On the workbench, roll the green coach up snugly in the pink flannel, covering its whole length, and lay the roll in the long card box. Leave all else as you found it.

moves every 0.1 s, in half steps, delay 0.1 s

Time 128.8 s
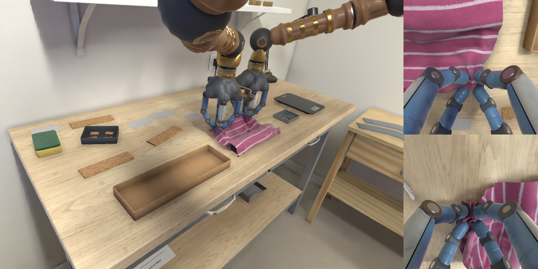C531 R558600470500600500497500400026t500476678i522500678m500522678r477500678e649485444 L528600440500600500496500400026t500524679i522500678m500479678r478500678e501501342

Rt500497501i505500501r496500501 Li505500501r495500501
R502494498 L498496494m500498500r499500500
R502490498t500498500i503500500m500503500r497500500 L498490494t500502500i503500500m500497500r497500500
R502480494t500492499i508500500m500508500r492500500 L500478492t500508500i508500500m500492500r492500500e492488504
R502466492t500487499i513500500m500513500r486500500 L500466490t500513500i513500500m500487500r487500500
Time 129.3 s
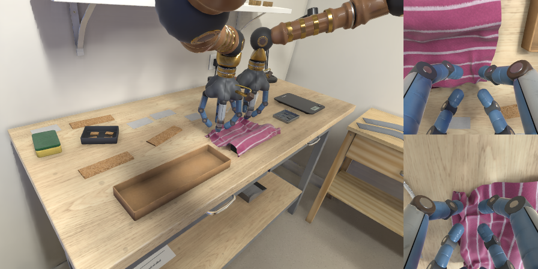C531 R558599470500600500497500400043t500469679i531500679m500531679r469500679e650485444 L528599439500600500496500400044t500532679i531500679m500468679r469500679e500501342

R504454490t500487500i514500500m500514500r486500500 L497454484t500513500i514500500m500486500r486500500
R506450486t500491500 L495450478t500501500i502500500m500499500r498500500
R505456484e506476508 L487454466t500501500i503500500m500498500r497500500
R503466480 L478464451t500506500i506500500m500493500r493500500
R501480476 L466476433r492500500e446508452
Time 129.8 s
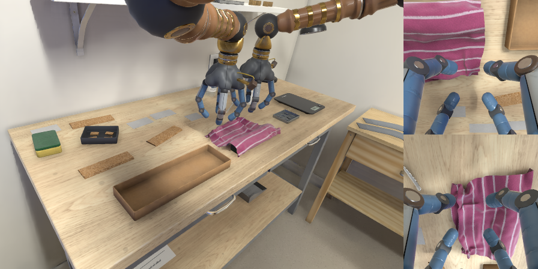C531 R559588467500600501497501400073t500453679i546500679m500546679r454500679e654479446 L526587434500600501496501400066t500543679i543500679m500458679r457500679e491499337

R501490472 L457484419i505500500e440512438
R501496472 L451488410e441518426
R501500472 L449492404e445518420
R503500470 L449494404e451516416
R503500470 L447492402e455514416
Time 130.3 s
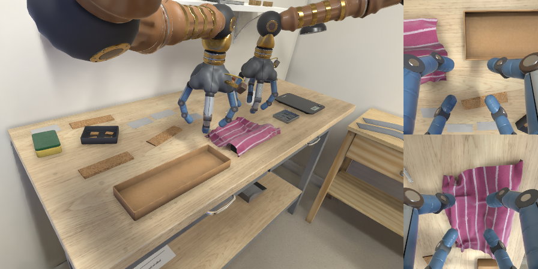C531 R559586460500600500497500400074t500453679i547500679m500546679r454500679e656478446 L513584411500600501496501400080t500550679i549500679m500450679r450500679e473504316

R501500470 L447492402e457510413
R501500470 L447494402e463508413
R501500470 L447494404e467504411
R501502470 L447494404e469500411
R501502470 L447494402e473496409
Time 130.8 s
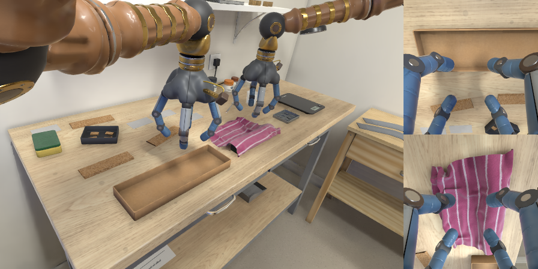C531 R560587452500600500497500400074t500453679i547500679m500546679r454500679e657479445 L498581385500600502496502400080t500550679i549500679m500450679r450500679e461507289

R501500470 L447494402e477492407
R501500470 L447494404e479488407
R503500472 L447494404e483486407
R501500472 L447494402e487482404
R501500472 L447494402e491478404
